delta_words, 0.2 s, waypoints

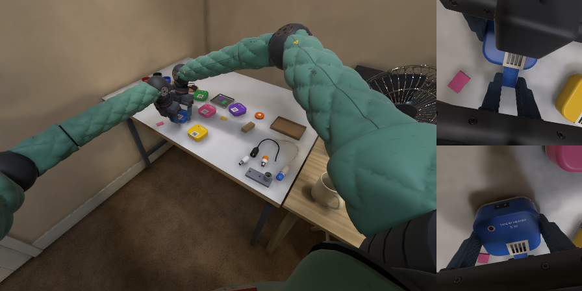R -189 603 780, -12 97 -23, 89 0 -46, 80. L -212 583 721, 12 97 23, 89 0 -46, 21. Camera 1374, 0 73 69, 100 0 0

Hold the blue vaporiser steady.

R right 0 tipaway 0 close 10 L right 3 away 5 close 6
